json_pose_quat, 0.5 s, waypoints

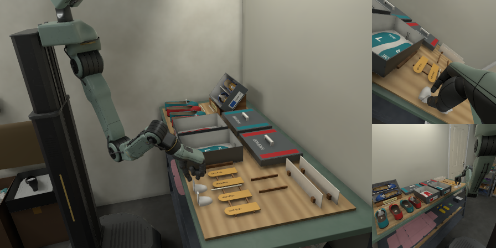R 466 -367 80, 1 1 -100, 100 -3 1, 4, tips 19 40 149, 22 72 150, 8 52 90, -13 48 80. Base. Camera 333 -1349 767, 11 90 -41, 99 -15 -7
{"arm": {"position": [0.466, -0.367, 0.080], "rotation": [0.001, 0.718, 0.696, 0.005], "gripper": 0.004, "thumb": [0.019, 0.040, 0.149], "index": [0.022, 0.072, 0.150], "middle": [0.008, 0.052, 0.090], "ring": [-0.013, 0.048, 0.080]}, "base": [0.000, 0.000, 0.000]}

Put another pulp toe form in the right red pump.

{"arm": {"position": [0.465, -0.368, 0.066], "rotation": [-0.001, 0.718, 0.696, -0.001], "index": [0.021, 0.072, 0.150], "middle": [0.008, 0.052, 0.089]}}
